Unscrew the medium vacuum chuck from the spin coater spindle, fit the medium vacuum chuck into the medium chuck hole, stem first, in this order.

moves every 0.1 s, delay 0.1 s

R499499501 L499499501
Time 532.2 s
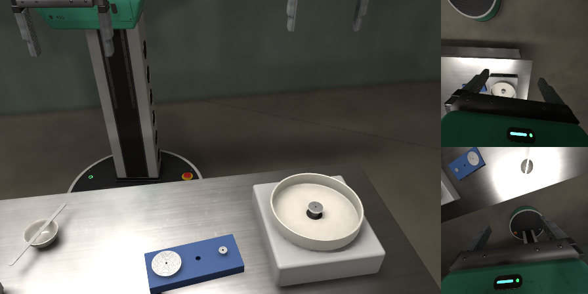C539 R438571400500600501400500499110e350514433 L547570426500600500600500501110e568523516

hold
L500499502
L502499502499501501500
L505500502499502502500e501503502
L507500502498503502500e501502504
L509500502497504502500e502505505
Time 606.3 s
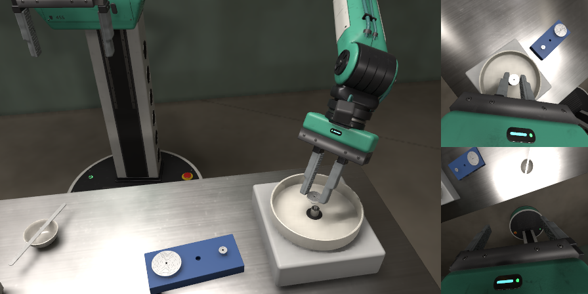C539 R438571400500600501400500499110e350514433 L536616363469587461422500562024e561550477

L456486493500505500500
L449494492500505500500e485495476
L447503491500505500500e483496476
L447510492500506500500e481500474
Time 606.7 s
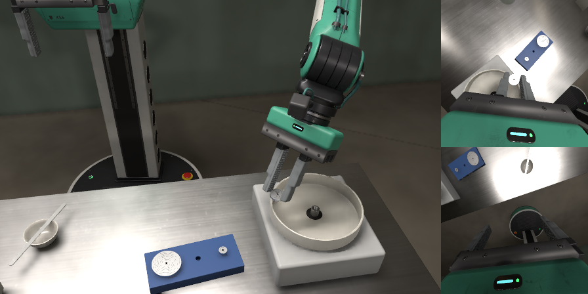C539 R438571400500600501400500499110e350514433 L517612360466587463426500568024e558548471

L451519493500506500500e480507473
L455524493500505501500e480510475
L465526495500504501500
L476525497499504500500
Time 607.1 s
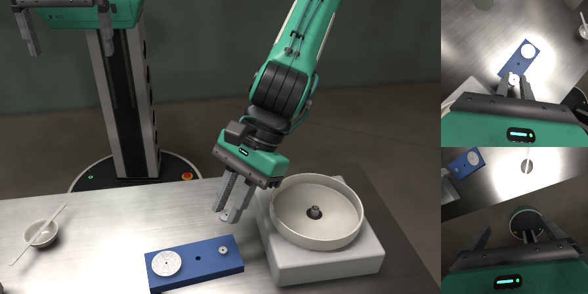C539 R438571400500600501400500499110e350514433 L498621356463587466432499573024e550549461

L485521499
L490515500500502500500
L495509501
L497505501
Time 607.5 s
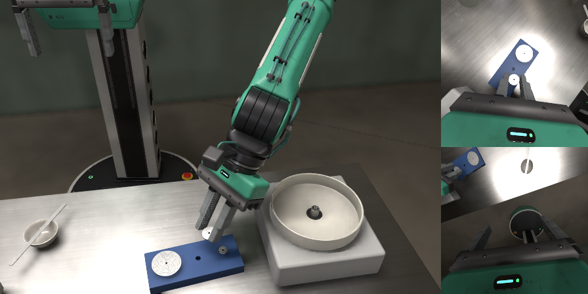C539 R438571400500600501400500499110e350514433 L492629354462587468435499576024e546554456

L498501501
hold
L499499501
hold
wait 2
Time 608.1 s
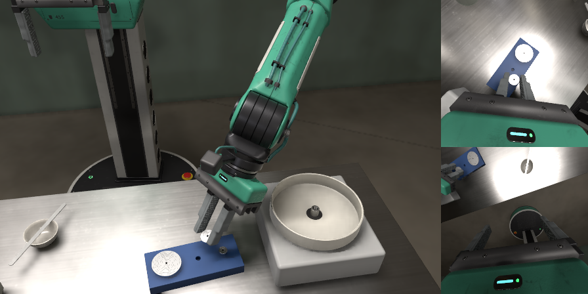C539 R438571400500600501400500499110e350514433 L492630354462587468435499576024e546555456

L495500497
L491501493
L490504491
L491506491
L494506494
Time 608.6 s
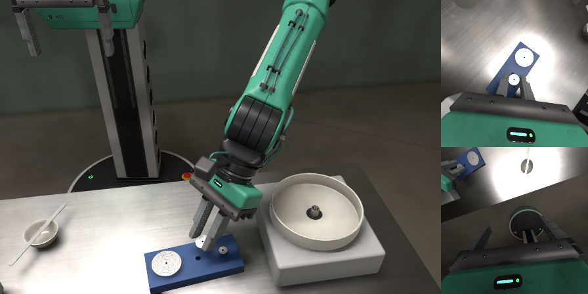C539 R438571400500600501400500499110e350514433 L489632351462587468435499576024e543556453

L497504497
L498502500
L499501501
hold
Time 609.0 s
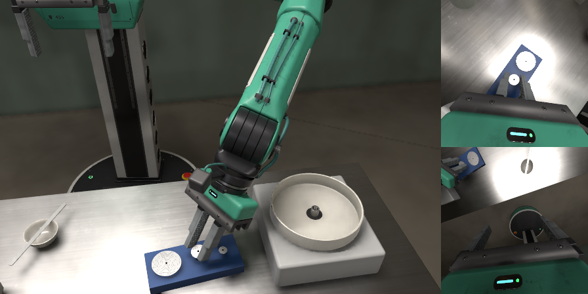C539 R438571400500600501400500499110e350514433 L487634349462587468435499576024e541558451

hold
hold
L499500501
L499501501
L498502501
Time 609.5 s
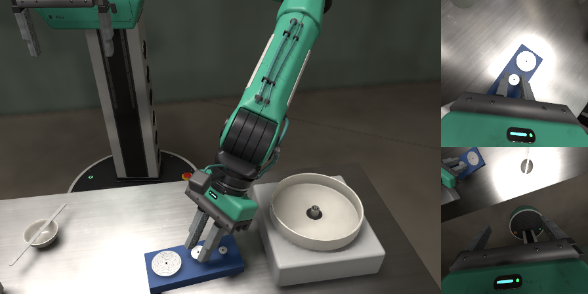C539 R438571400500600501400500499110e350514433 L488635349462587468435499576024e541558451

L499502501
L499504502
L499505502
hold
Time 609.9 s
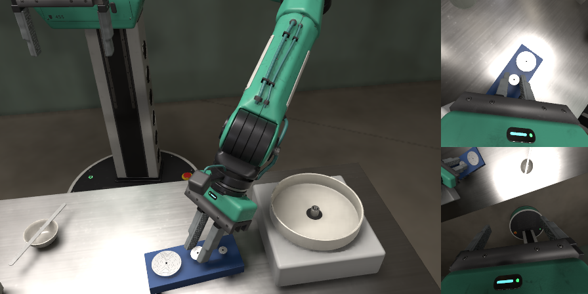C539 R438571401500600501400500499110e350514433 L487635349461586467435500576024e540559451

L500505502
hold
hold
L500501503
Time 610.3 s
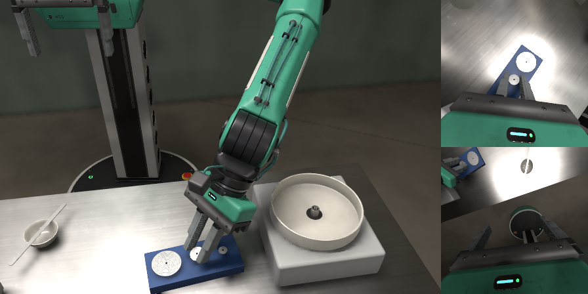C539 R438571401500600501400500499110e351514433 L487635349461586467435500576024e540559451

L500499503
L500497502
L500497502
L500497502
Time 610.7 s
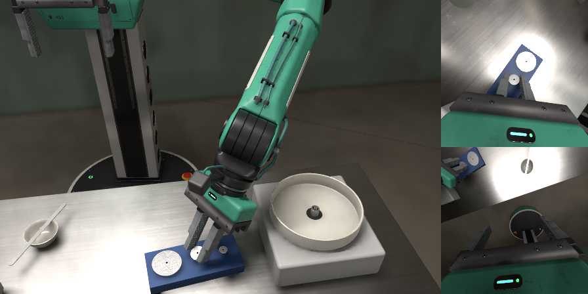C539 R438571400499600501400500499110e351514433 L487635349462587468435499576024e540558451

L500497502
hold
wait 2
L498499501
L497500500
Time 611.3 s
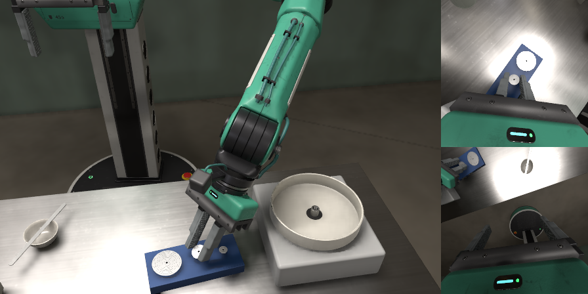C539 R438571400500600501400500499110e350514433 L488635350462587468435499576024e541558451

L498501500e495500496
L499502501
L500502502
L500504502
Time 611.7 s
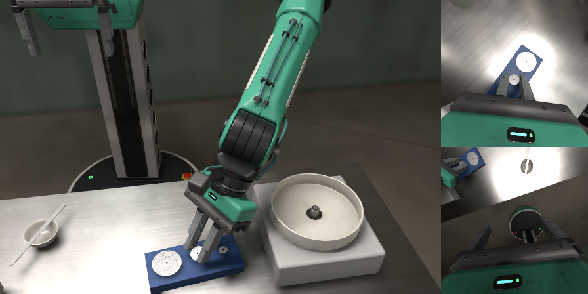C539 R438571400500600501400500499110e350514433 L487635349462587468435500576024e540558450

hold
hold
hold
L499501502
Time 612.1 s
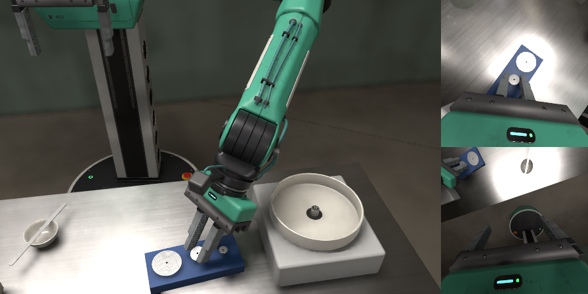C539 R438571401500600501400500499110e351514433 L487635349461586467435500576024e540558450

L500499502
L500497502
L500497503
hold
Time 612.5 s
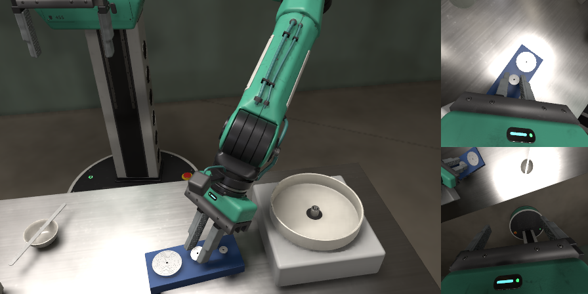C539 R438571400499600501400500499110e351514433 L487635349462587468435499576024e540558450

hold
L499498501
hold
hold
L500498501498500501500
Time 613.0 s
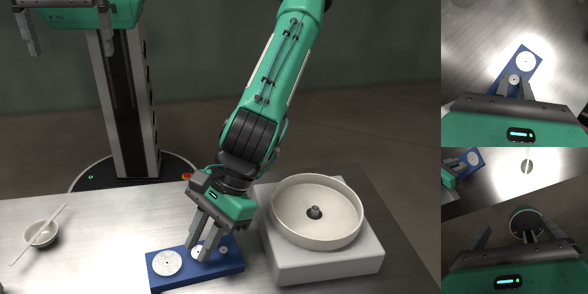C539 R438571400500600501400500499110e350514433 L487635350462587468435499576024e541557451

L500497501496500503500
L499497502494500507500
L498496501492500510500
L500496501491500511500
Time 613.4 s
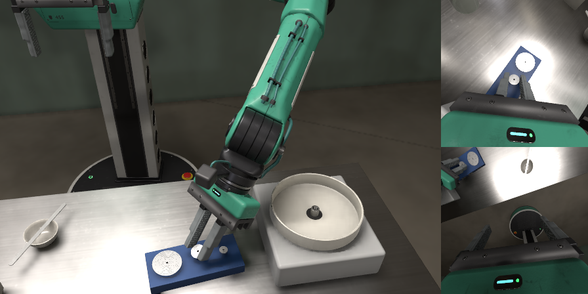C539 R438571400500600501400500499110e350514433 L487634350456582463435500576024e543559453

L500496501491500510500
L499498501492500508500
L499499500494500507500
L499499501497500504500
